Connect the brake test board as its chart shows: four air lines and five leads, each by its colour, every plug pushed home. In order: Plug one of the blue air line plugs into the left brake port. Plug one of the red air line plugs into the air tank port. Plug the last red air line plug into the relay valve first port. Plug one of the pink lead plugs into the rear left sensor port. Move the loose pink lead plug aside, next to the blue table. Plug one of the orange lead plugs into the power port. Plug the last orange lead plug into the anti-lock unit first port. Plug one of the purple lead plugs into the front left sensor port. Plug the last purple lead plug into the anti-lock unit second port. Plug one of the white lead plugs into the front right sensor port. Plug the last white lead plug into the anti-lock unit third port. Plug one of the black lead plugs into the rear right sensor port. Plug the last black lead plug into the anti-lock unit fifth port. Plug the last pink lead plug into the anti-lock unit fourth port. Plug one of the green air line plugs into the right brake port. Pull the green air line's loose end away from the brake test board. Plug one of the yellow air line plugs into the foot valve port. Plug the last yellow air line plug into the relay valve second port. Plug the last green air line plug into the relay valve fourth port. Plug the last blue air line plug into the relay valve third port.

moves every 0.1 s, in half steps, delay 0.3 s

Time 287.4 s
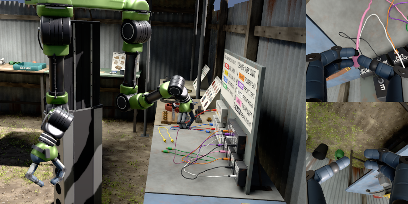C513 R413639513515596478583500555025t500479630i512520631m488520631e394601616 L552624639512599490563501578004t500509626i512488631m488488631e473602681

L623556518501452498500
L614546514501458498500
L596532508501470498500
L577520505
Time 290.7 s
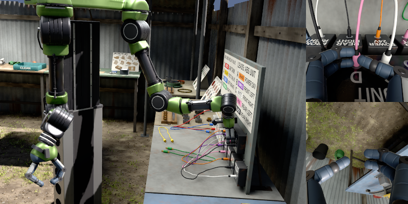C513 R413639513515596478583500555025t500479630i512520631m488520631e394601616 L605641644515599498514500599004t500509626i512488631m488488631e515594661

Lt500488493i500512493m500513492
hold
Lt500487492i500513492m500515492
Lt500489493i500511493m500513492
Lt500497498i500504496m500505496
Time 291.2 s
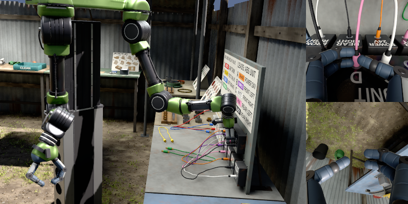C513 R414639513514596478583500555025t500479630i512520631m488520631e394601616 L605641644515599498514500599004t500509626i512488631m488488631e515594661

Lt500508502i500495499m500495499
Lt500512503i500492500m500492499
Lt500512503i500491501m500491500
Li500494501
Lt500502500i500498500m500498500
hold
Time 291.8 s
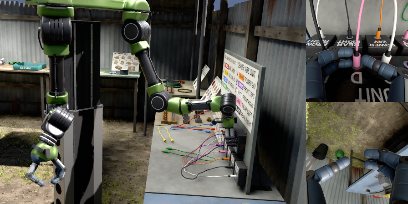C513 R413639513515596478583500555025t500479630i512520631m488520631e394601616 L604641644515599498514500599017t500518628i512484630m488483630e514594661

L487490502t500499500
L469478504
L442470511498508499500
L416470521498522496500
L396480532498536492500
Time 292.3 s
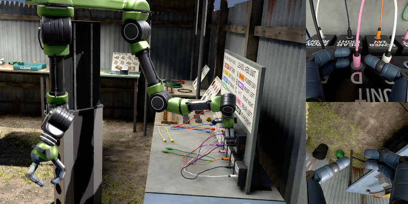C513 R414639513515596478583500555025t500479630i512520631m488520631e394601616 L604640644515599498514500599025t500522629i512480630m488480630e514595661

L383490541497544489500
L379500547497548489500
L380508550496550491500
L393512547495546492500
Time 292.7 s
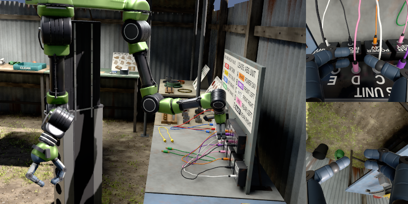C513 R414639513514596478583500555025t500479630i512520631m488520631e394601616 L592636646517599496524500597024t500521629i512480630m488480630e501599666

L413512538495538492500
L442508525496524495500
L468504513
hold
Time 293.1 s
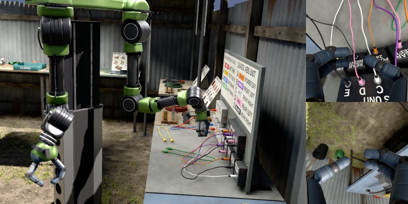C513 R413639513515596478583500555025t500479630i512520631m488520631e394601616 L572637654520597488550500586024t500521629i512480630m488480630e475603678

L496500502500502500500
L499502502
hold
L499500502
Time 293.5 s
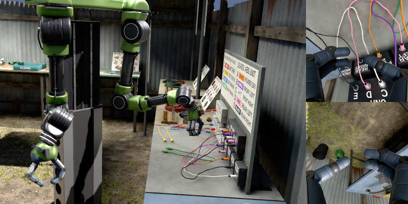C513 R413639513515596478583500555025t500479630i512520631m488520631e394601616 L565638657521597484559500581024t500521629i512480630m488480630e464601682

hold
hold
B499503502
B498509508
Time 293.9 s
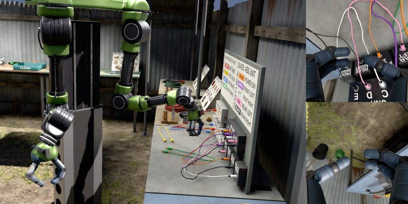C513 R413639513515596478583500555025t500479630i512520631m488520631e394601616 L565638658521597484560500580024t500521629i512480630m488480630e464601682

B495519517
B492529526
B489539535
B487546542
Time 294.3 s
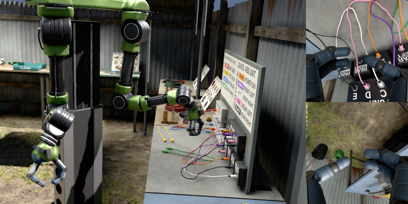C513 R415639514515596478583500556025t500479630i512520631m488520631e395601617 L565638659521597485559500581024t500521629i512480630m488480630e464601683

B485553548
B483558552
B482561556
B481562558
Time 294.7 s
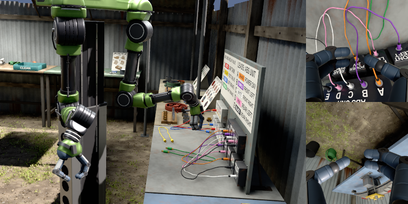C513 R437639528517596480577500564025t500479630i512520631m488520631e406601628 L572638688522597487551500586024t500521629i512480630m488480630e469601701

B481563559
B481563557
B482560555
B483555551
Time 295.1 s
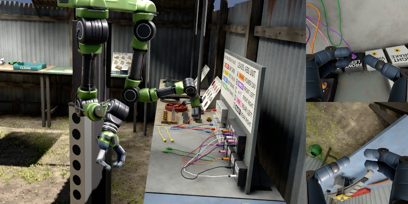C513 R470639555520596483565500576025t500479630i512520631m488520631e423601649 L577638735524597491536500593024t500521629i512480630m488480630e473601731

B486549546
B488543539
B491535532
B493525523
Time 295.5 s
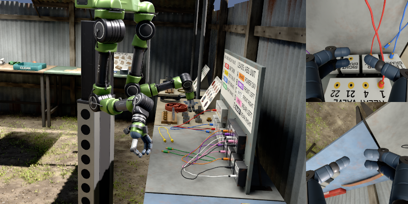C513 R498639589522596486552500585025t500479630i512520631m488520631e437601673 L574639784525597494520501598024t500521629i512480630m488480630e472601762

B496515514
hold
hold
hold
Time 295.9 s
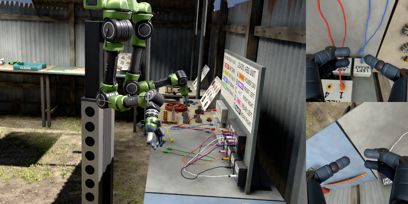C513 R512639610524596488543501590025t500479630i512520631m488520631e443601688 L568638812526597497510501599024t500521629i512480630m488480630e469601780

hold
hold
hold
L499510478489494495500
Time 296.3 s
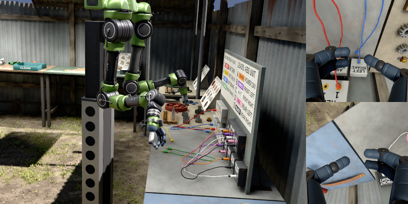C513 R513639611524596489543500591025t500479630i512520631m488520631e443601689 L568638813526597497509500600024t500521629i512480630m488480630e468601782

L499520445477486491500
L496530404462472486500
L491538377451462484500
L481542359443450486500
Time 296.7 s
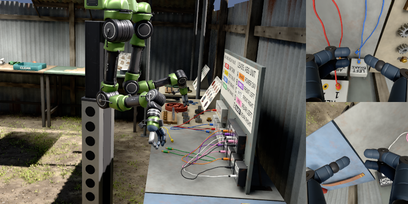C513 R513639612524596489542500591025t500479630i512520631m488520631e443601689 L568639813526596496509501600024t500521629i512480630m488480630e468601782

L470546354437440492500
L461546358436428498500
L451548366436418505500
L447548380440410513500
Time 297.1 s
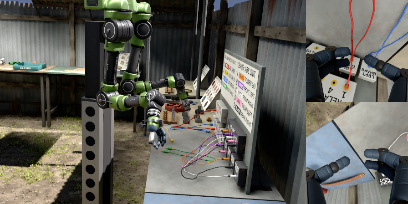C513 R513639611524596489542500591025t500479630i512520631m488520631e443601689 L567645793537591479490526596024t500521629i512480630m488480630e463600783

L444550397447406521500
L447550415455402526500
L451552427463400533500
L456550435471398536500
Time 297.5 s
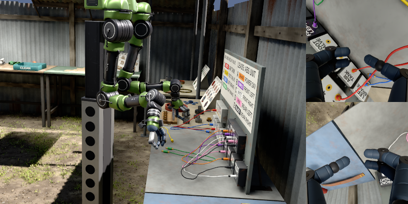C513 R513639611524596489542500591025t500479630i512520631m488520631e443601689 L560652770550581468452557567024t500521629i512480630m488480630e456598789

L462548439476398539500
L467544439481398542500
L469540436484398544500
L470532430488400549500
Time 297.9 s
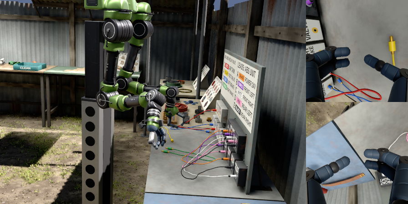C513 R513639611524596489542500591025t500479630i512520631m488520631e443601689 L552661757552583480418555514024t500521629i512480630m488480630e457598795

L469526422492402551500
L466514411494404555500
L463506404495408558500
L464502407496420556500
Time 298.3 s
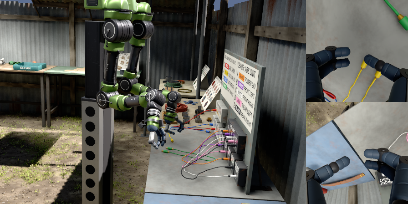C513 R513639611524596489542500591025t500479630i512520631m488520631e443601689 L546669746536593499416532457024t500521629i512480630m488480630e466600795

L468506419498436548500
L478522449499460532500
L487538475
L494536494
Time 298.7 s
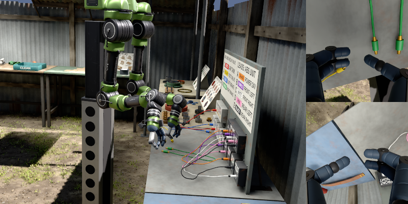C513 R513639611524596489542500591025t500479630i512520631m488520631e443601689 L540671731502600508444507417024t500521629i512480630m488480630e478602789

hold
hold
hold
hold
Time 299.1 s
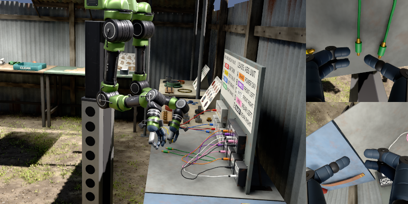C513 R513639611524596489542500591025t500479630i512520631m488520631e443601689 L537676724486599507459500409024t500521629i512480630m488480630e483603786

L498518499500496500500
L499538497500492500500
L498554496
L499554497500494500500
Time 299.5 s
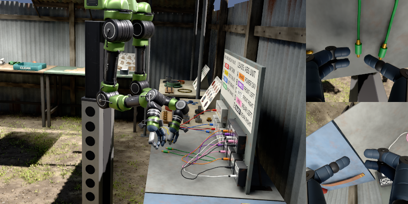C513 R513639611524596489542500591025t500479630i512520631m488520631e443601689 L537677724486599506459500409024t500521629i512480630m488480630e483603786

L499536497
L498518499
hold
hold
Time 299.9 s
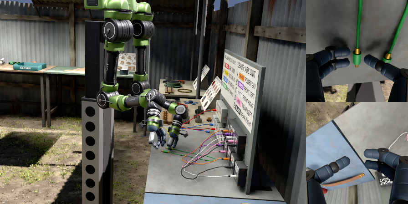C513 R513639611524596489542500591025t500479630i512520631m488520631e443601689 L537686723486599506463500407024t500521629i512480630m488480630e485603784

Li500500501
hold
Lt500496501i500504501m500505501
hold
Lt500496500i500505500m500505500
L498502503t500495500i500505500m500506499
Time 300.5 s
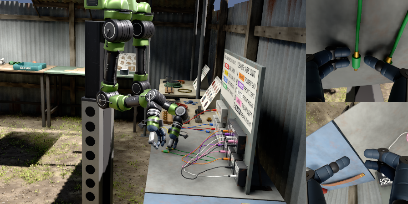C513 R513639611524596489542500591025t500479630i512520631m488520631e443601689 L537687723486599506463500407024t500521629i512480630m488480630e485603784

Lt500495500i500505500m500506499
Li500505501m500505500
Lt500501501i500505501m500499500
Lt500493496i500504498m500505497
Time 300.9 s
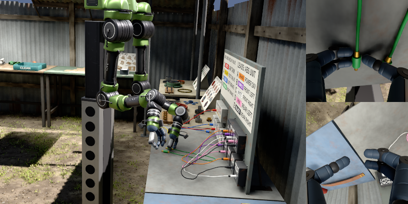C513 R513639611524596489542500591025t500479630i512520631m488520631e443601689 L537687723486599506463500407014t500516629i512485630m488485631e485603784

Lt500485490i500510494m500512493
Lt500480485i500514491m500517490
L497484501496502495500m500516491
L497456501491506485500t500483488
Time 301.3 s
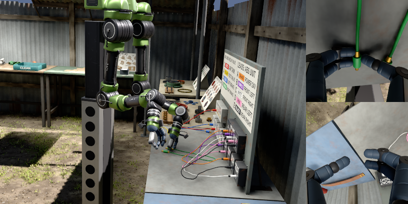C513 R513639611524596489542500591025t500479630i512520631m488520631e443601689 L537686723486599506463500407010t500515630i512489631m488487631e485603784

L497426501487520468500
L496404502485540448500
L494394501487558433500
L496386502490570425500
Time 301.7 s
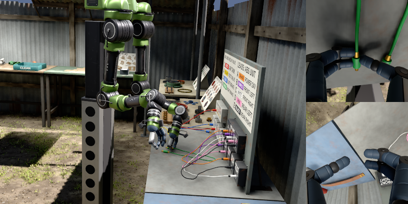C513 R513639611524596489542500591025t500479630i512520631m488520631e443601689 L537684723489599504462499407007t500512627i512489630m488488630e483603786

L499382502494576423500
L502378504496580422500
L505374503501580423500
L507368504506578422500
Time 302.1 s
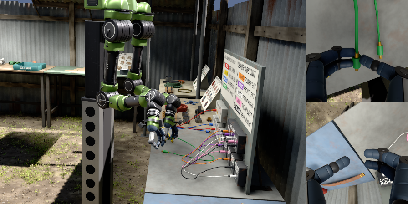C513 R513639611524596489542500591025t500479630i512520631m488520631e443601689 L537667723523597494438510422007t500512627i512489630m488488630e471601796

L515364509509574421500
L528362520516570418500
L550376538525560421500
L575400558536548426500
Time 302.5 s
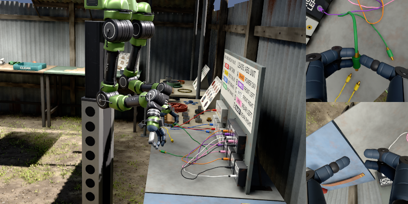C513 R513639611524596489542500591025t500479630i512520631m488520631e443601689 L539646723557578474421543456007t500512627i512489630m488488630e462597808

L596442576547538435500
L610486589559532447500
L614530594569530461500
L610562592575532474500
